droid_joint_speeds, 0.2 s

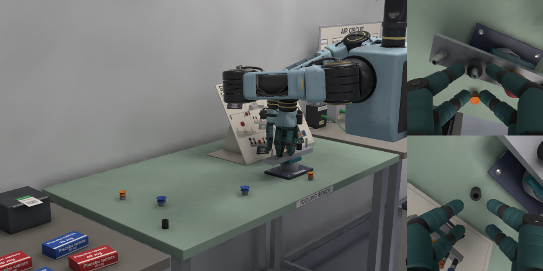R joints 99 25 -117 86 -80 67 106, 509 -110 67, 0 -1 -100, -66 75 -1, 27, tips 19 -21 131, 19 22 131, -19 22 131, -19 -21 131. L joints 84 17 -95 102 -97 84 16, 392 -11 89, 0 -1 -100, 35 -94 1, 24, tips 19 20 131, 19 -20 131, -19 -13 129, -19 13 129. Torso joints 736. Base. Camera -649 1492 602, 66 -71 -25, -73 -68 0

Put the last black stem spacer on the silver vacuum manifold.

[0.00, 0.00, 0.00, 0.00, 0.00, 0.00, 0.00, 0.76, 0.000, 0.000, 0.000, 0.000, 0.000, 0.000, 0.000, 0.000, 0.000, 0.000, 0.000, 0.000, 0.00, 0.00, 0.00, 0.00, 0.00, 0.00, 0.00, 0.76, 0.000, -0.005, 0.000, 0.000, 0.007, 0.000, 0.000, -0.010, 0.003, 0.000, 0.010, 0.003, 0.000, 0.000, 0.000, 0.00]
